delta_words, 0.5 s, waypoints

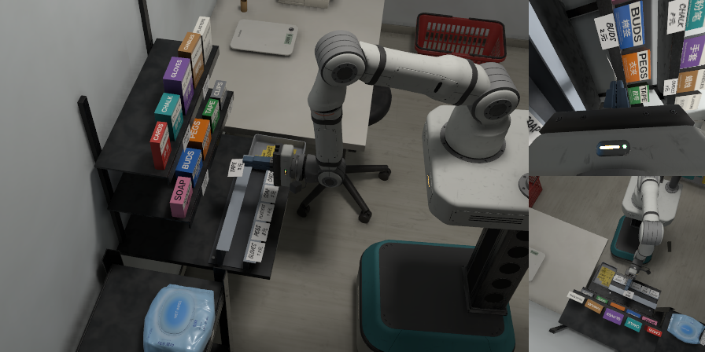R -46 1290 1151, -98 5 19, -3 -99 13, 0. Camera 1446, 0 76 65, 100 0 0

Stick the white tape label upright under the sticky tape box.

R left 5 up 25 away 115 tipnear 3 tipleft 11
